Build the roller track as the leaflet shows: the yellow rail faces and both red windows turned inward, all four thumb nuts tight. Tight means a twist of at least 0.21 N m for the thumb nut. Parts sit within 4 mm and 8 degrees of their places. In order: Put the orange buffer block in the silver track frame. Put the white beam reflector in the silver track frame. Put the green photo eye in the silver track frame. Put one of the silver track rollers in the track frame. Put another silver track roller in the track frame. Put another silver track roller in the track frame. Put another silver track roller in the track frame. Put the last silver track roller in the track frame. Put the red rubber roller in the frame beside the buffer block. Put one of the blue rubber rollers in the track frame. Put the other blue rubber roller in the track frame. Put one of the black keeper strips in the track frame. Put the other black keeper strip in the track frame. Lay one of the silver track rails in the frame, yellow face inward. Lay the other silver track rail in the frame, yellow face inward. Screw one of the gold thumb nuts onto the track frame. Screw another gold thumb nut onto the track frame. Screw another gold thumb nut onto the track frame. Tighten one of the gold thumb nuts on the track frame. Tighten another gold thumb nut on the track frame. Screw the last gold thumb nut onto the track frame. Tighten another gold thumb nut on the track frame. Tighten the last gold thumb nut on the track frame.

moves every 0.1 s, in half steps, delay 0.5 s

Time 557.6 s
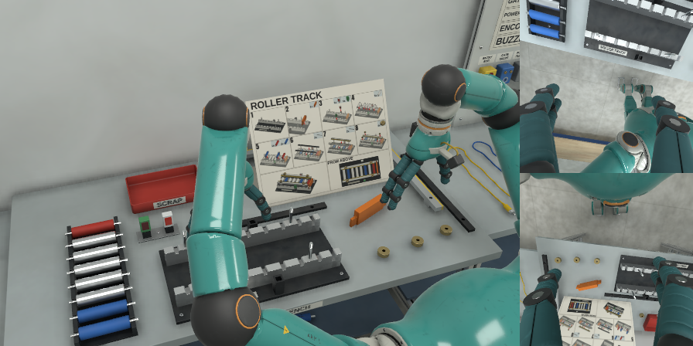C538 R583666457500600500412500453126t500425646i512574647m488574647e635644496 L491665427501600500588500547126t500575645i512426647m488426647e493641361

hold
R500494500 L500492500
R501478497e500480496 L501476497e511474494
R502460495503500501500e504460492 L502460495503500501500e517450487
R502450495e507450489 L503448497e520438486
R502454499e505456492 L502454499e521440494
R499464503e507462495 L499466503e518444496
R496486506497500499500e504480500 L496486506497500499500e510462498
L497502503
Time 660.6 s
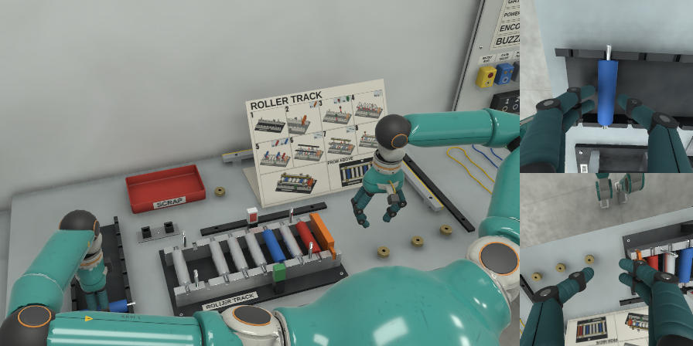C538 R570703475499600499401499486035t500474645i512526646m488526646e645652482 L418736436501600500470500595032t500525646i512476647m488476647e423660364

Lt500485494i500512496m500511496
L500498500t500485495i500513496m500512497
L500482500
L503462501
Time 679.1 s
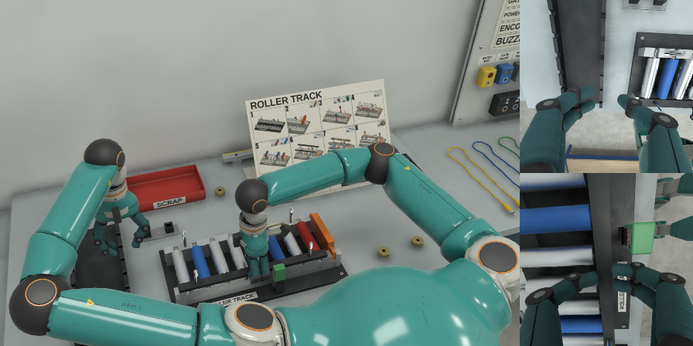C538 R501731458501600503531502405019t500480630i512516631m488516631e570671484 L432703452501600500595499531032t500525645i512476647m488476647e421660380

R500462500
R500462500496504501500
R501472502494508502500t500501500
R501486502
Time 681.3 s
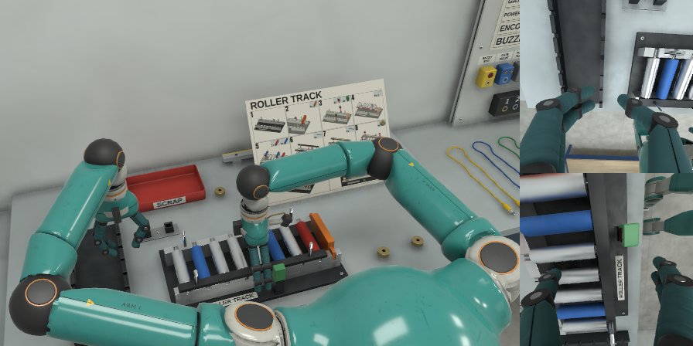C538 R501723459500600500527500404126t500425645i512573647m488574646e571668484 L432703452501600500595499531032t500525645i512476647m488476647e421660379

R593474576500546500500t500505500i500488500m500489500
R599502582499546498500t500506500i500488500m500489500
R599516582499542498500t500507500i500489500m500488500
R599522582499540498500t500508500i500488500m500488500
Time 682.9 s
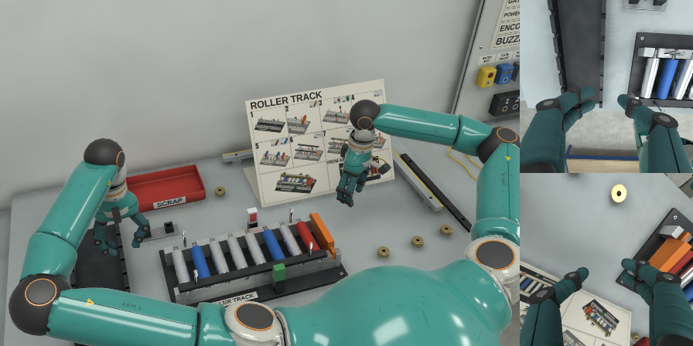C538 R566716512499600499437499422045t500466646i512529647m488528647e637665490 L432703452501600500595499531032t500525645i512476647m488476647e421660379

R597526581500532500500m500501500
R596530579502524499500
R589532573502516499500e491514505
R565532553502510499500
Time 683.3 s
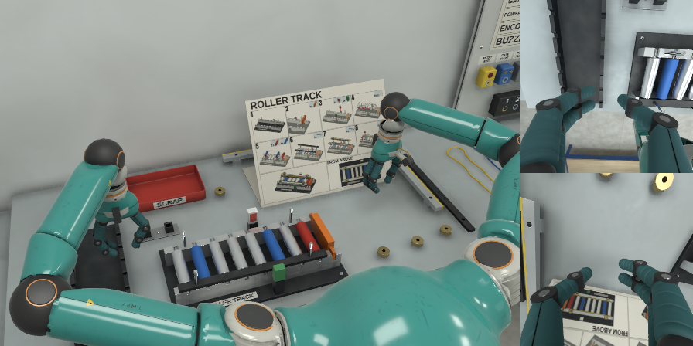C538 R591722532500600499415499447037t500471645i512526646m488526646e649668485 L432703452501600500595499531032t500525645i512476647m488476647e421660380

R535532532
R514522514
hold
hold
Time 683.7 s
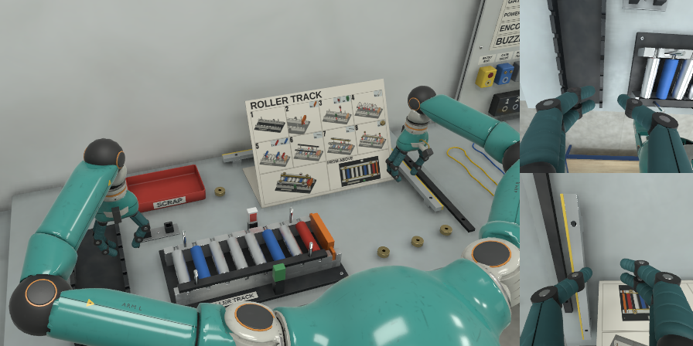C538 R609727548499600499406499465039t500471645i512527646m488528646e650671485 L432703452501600500595499531032t500525645i512476647m488476647e421660379

hold
hold
R494510502500498500500
R491522505
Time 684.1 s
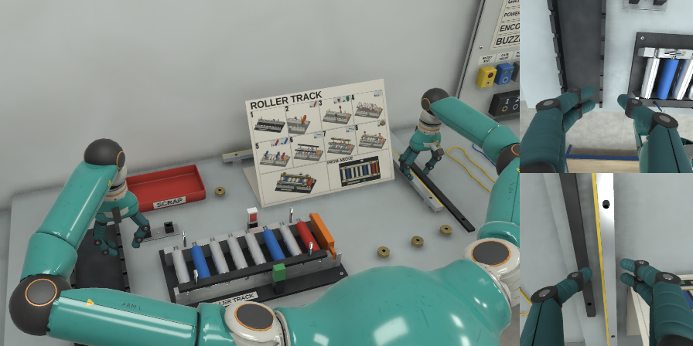C538 R619734556499600499405499469039t500471645i512528646m488528646e648674487 L432703452501600500595499531032t500525645i512476647m488476647e421660379

R493528503502498499500
R498526501t500504500i500496500m500496500
R502516499t500512500i500489500m500488500
R500508500i500489500
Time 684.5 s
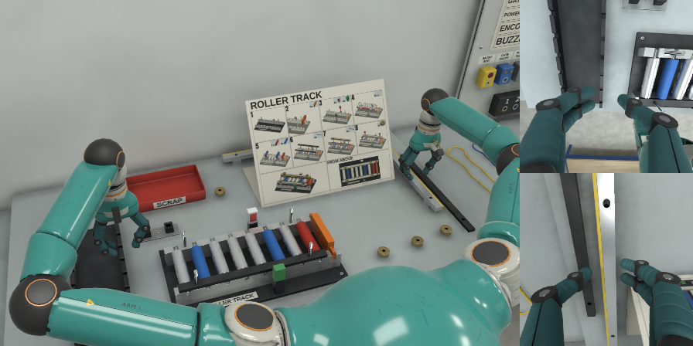C538 R619734556500600500405500469039t500471645i512528646m488528646e647674487 L432703452501600500595499531032t500525645i512476647m488476647e421660379

R500504500t500507498i500495499m500495499
Rt500516493i500488496m500488496
Rt500526487i500481492m500481492
hold
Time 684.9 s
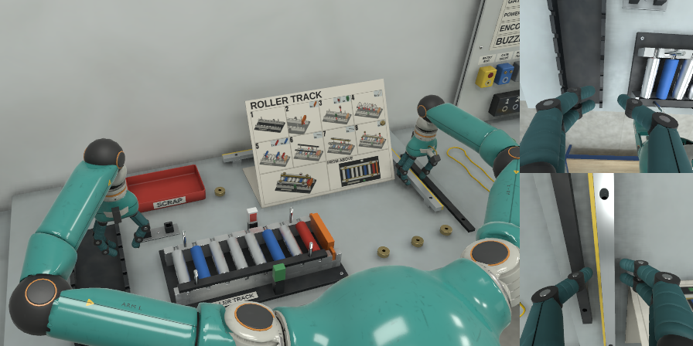C538 R618739556500600501405500468031t500476645i512524646m488524647e647676487 L432703452501600500595499531032t500525645i512476647m488476647e421660380

R499500498t500525488i500480492m500480492
R495500487500502500500
R492498473499504498500
R489498464499504498500
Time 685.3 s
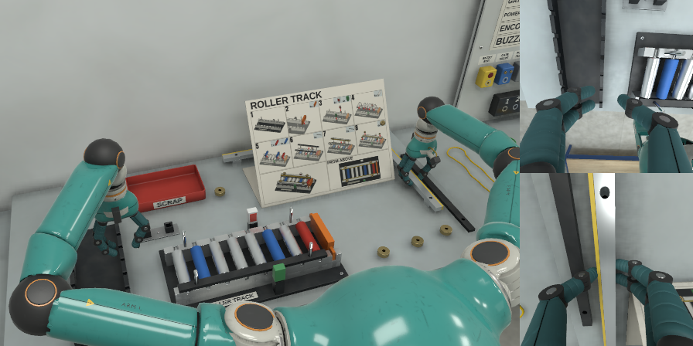C538 R618740556500600501405500468019t500482644i512518646m488518646e647676487 L432703452501600500595499531032t500525645i512476647m488476647e421660379

R488498462500504500500
R489498466498504501500
R491498471498504501500
R496498482
R500498494
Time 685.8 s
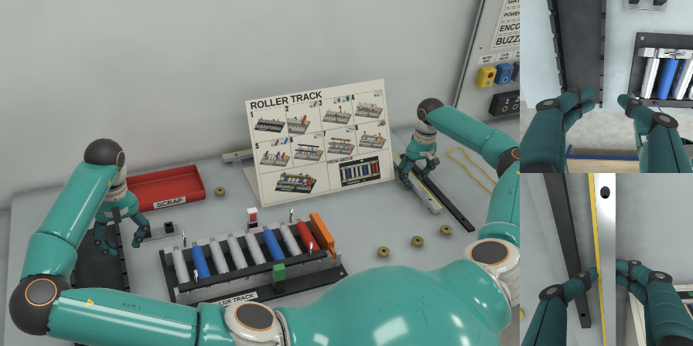C538 R617740553500600501405500469019t500482644i512518646m488518646e649676486 L432703452501600500595499531032t500525645i512476647m488476647e421660379

hold
hold
hold
hold
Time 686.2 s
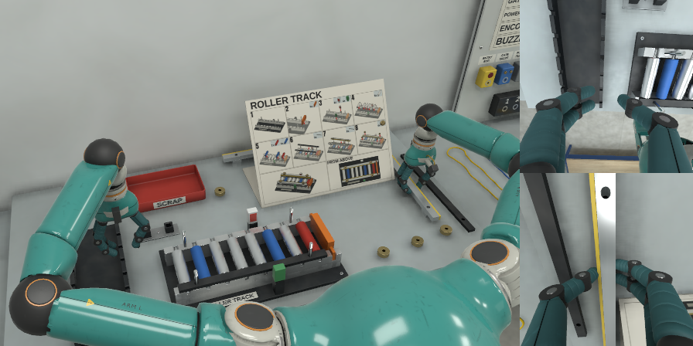C538 R615740546500600500404500472019t500482644i512518646m488518646e655674483 L432703452501600500595499531032t500525645i512476647m488476647e421660379

R498496501
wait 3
R500498500t500513496i500490497m500490497
R500496500t500499500i500499500m500499500
Rt500499500i500501500m500501500
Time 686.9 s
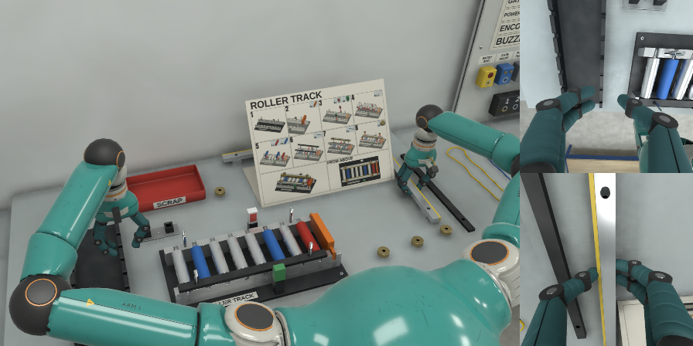C538 R614739545500600500404500472019t500482644i512518646m488518646e655674483 L432703452501600500595499531032t500525645i512476647m488476647e421660379

Rt500498500i500503500m500503500
Rt500498500i500504500m500504500
Rt500494500i500507500m500507500
Rt500493500i500506500m500507500
Ri500505500
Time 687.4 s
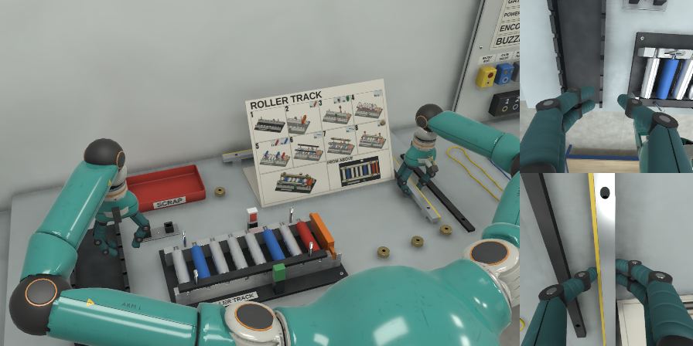C538 R614739545500600500404500472022t500479645i512519646m488519646e655674483 L432703452501600500595499531032t500525645i512476647m488476647e421660379

R502502499
R502504499
hold
hold
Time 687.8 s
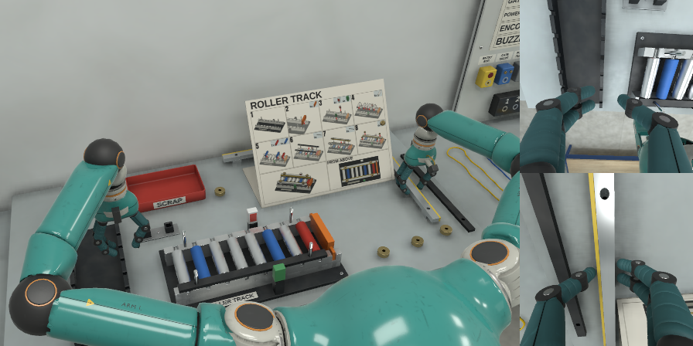C538 R614739545500600500404500472034t500474645i512525646m488525646e655674483 L432703452501600500595499531032t500525645i512476647m488476647e421660379

hold
R500482500
R500464500
R499446498500504500500e500474496
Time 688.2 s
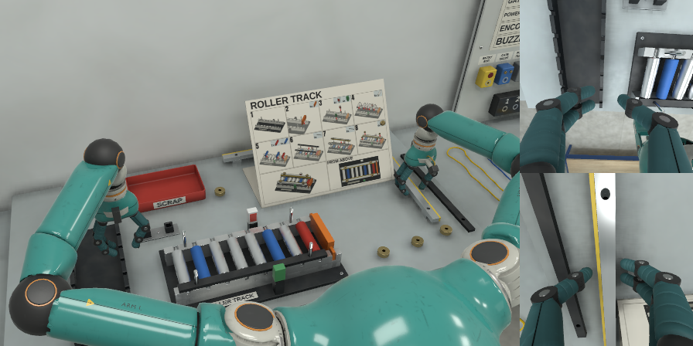C538 R615739545500600500404500472039t500471645i512528646m488528646e655674483 L432703452501600500595499531032t500525645i512476647m488476647e421660379

R499438498500506500500e499470496
R500444500
R500460500500504500500
R500478500
hold
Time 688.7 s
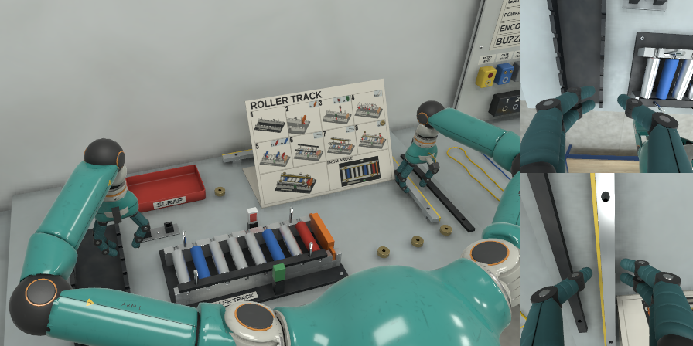C538 R615736545500600500404500472039t500471645i512528646m488528646e655673482 L432703452501600500595499531032t500525645i512476647m488476647e421660380

hold
hold
R500500500t500497501i500502501m500503501
Rt500486504i500513503m500514503
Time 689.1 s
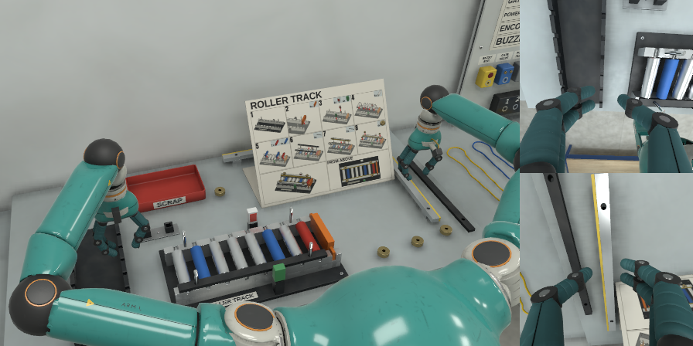C538 R614724545500600500403500476039t500471645i512528646m488528646e655668482 L432703452501600500595499531032t500525645i512476647m488476647e421660380

Rt500472504i500530503m500530503
Rt500462500i500535501m500534501
Rt500471497i500532497m500531497
Rt500483496m500519496
Rt500490497
hold
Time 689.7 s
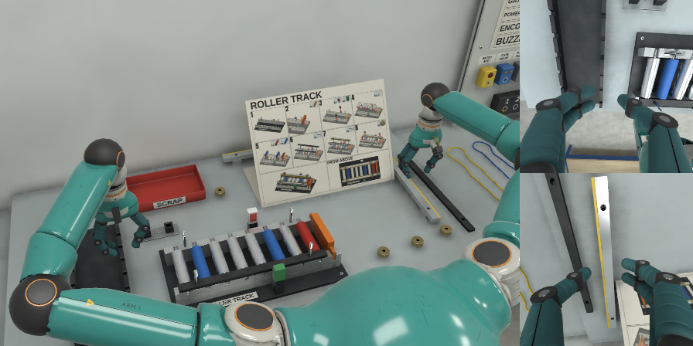C538 R615723545500600500403500476056t500462648i512536649m488536649e654668482 L432703452501600500595499531032t500525645i512476647m488476647e421660379

Rt500498500
Rm500501500
R504502499t500510500i500492500m500491500
R513504495t500512500i500489500m500487500
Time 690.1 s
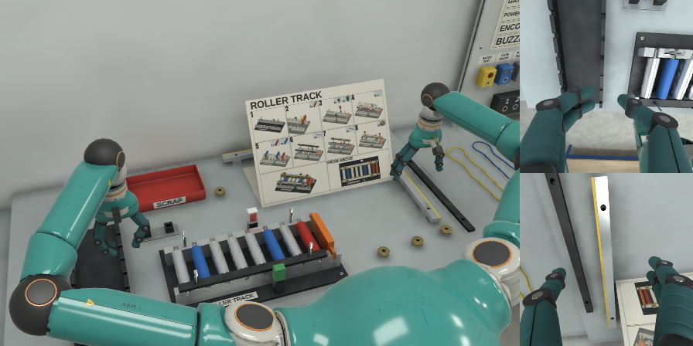C538 R615723545500600500403500476123t500430647i512571648m488570648e654668482 L432703452501600500595499531032t500525645i512476647m488476647e421660379

R519508493t500510499i500490499m500489499
R521508492500498500500t500508499i500490499m500489499
R526510488t500507500i500489500m500488500
R535516485500496500500t500506500i500488500m500487500
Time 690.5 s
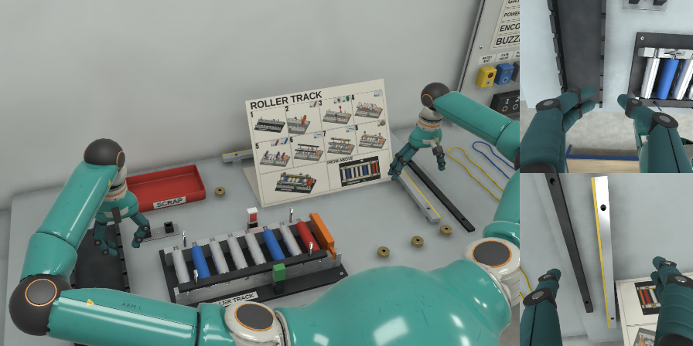C538 R615723545500600500403500476126t500425646i512573647m488573646e655668482 L432703452501600500595499531032t500525645i512476647m488476647e421660379

R540520483501496502500t500506500i500488500m500487497
R540522483501496502500t500507500i500488496m500487493
R539524483500496500500t500508500i500488490m500486485
R537526484499494498500t500509500i500487485m500488488
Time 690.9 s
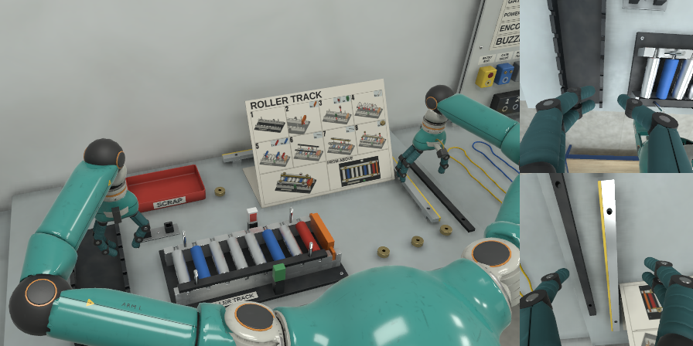C538 R618725544500600500403500476104t500438646i512560647m488559646e657668480 L432703452501600500595499531032t500525645i512476647m488476647e421660379

R536528487500494500500t500509495i500489488m500490492
R532532488t500510491i500490493m500492497
R526530490500498500500t500509488i500495498m500496499
R514524493t500512488i500495500m500496500
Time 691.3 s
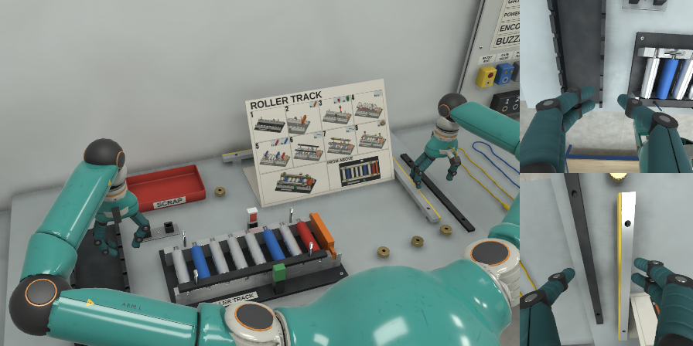C538 R627729540500600501404500473076t500448646i512542644m488539641e665668474 L432703452501600500595499531032t500525645i512476647m488476647e421660379

R507520495t500510492m500498500
R502518499t500508496
R502516499t500506499
Rt500495503i500497499m500498499
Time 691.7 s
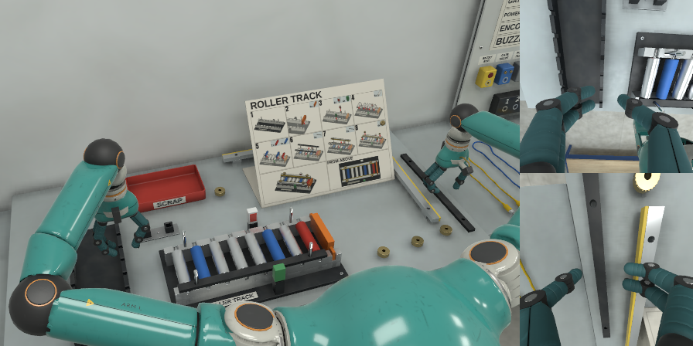C538 R634736537500600500405500470049t500460639i512528631m488526631e669669470 L432703452501600500595499531032t500525645i512476647m488476647e421660379

Rt500502501i500499500m500499500
hold
Ri500501500m500501500
Rt500502499
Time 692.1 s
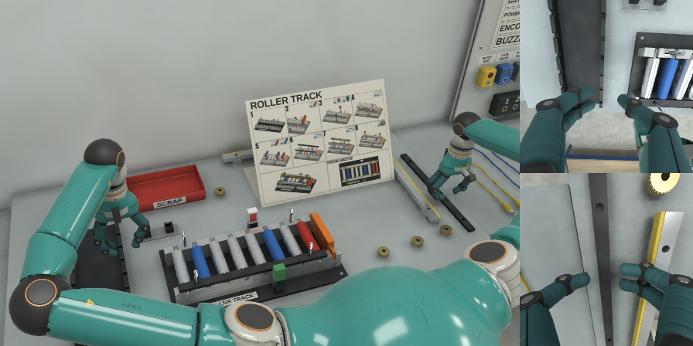C538 R636740536500600500405500469034t500472629i512524631m488524631e669670470 L432703452501600500595499531032t500525645i512476647m488476647e421660379

hold
hold
R494502519
R489506540498498501500
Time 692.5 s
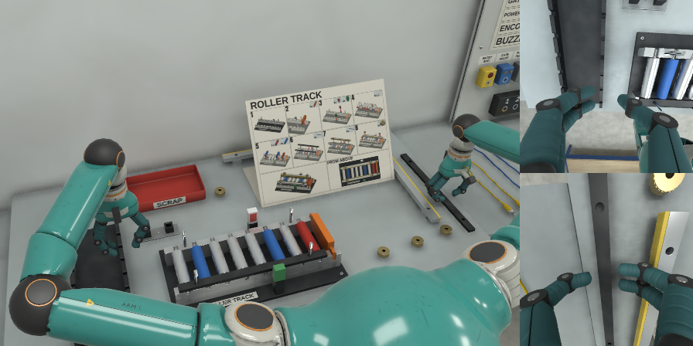C538 R636741536500600500405500469031t500474630i512523631m488523630e669670470 L432703452501600500595499531032t500525645i512476647m488476647e421660379

R485510552
R484512553e455514540
R488516541
R493520526t500504500i500496500m500496500
R498518511t500505500i500495500
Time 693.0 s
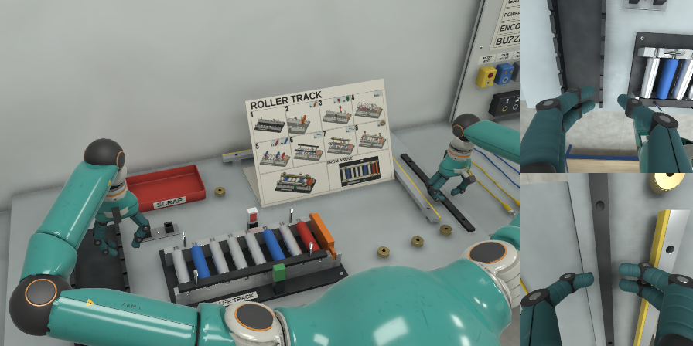C538 R635741539500600500405500469031t500475629i512523631m488524630e666672473 L432703452501600500595499531032t500525645i512476647m488476647e421660379

R500510504i500495500m500495500
Rt500503500i500495500m500495500
Rt500502500i500495500m500495500
Rt500503500i500495500m500495500
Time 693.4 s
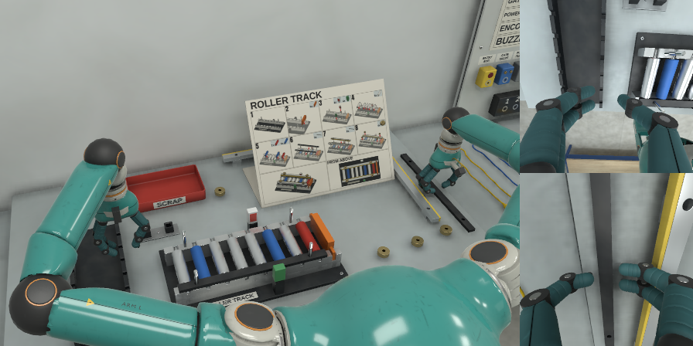C538 R632744549500600499405499468031t500476629i512523630m488524630e659675480 L431703452501600500595499531032t500525645i512476647m488476647e421660379

Rt500503500i500498500m500495500
R500500500t500499499m500501500
Rt500502497i500497498m500498498
Rt500506496i500494497m500495497
